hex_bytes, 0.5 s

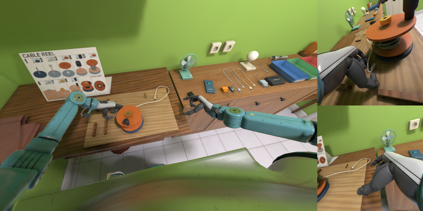R 149 482 327, -81 57 10, 12 0 99, 58, tips 15 -3 124, 15 97 126, 7 43 74. L -261 575 317, 19 96 -22, -74 0 -67, 25, tips 17 -19 106, 17 -74 107, 6 -43 74. Base. Camera 1414, 0 83 56, 100 0 0

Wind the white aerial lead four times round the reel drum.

80080080080080080065D80080080080080080080080080080686362E80E8067F6BEA800800800800800800800800800800800800
